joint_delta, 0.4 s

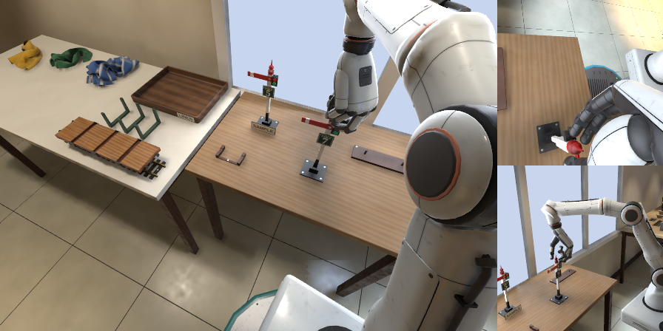R joints -28 23 72 -44 118 116, 589 255 288, 25 34 -90, -55 -72 -43, 30, tips 21 41 177, 33 92 178, 9 92 178, -14 58 86, -31 57 79. Torso joints 480. Base. Camera 5 196 738, 52 31 -80, 52 -85 0

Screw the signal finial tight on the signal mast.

R505470542493374064500t500500500i500500500m500500500r500500507l501498505 B500500500
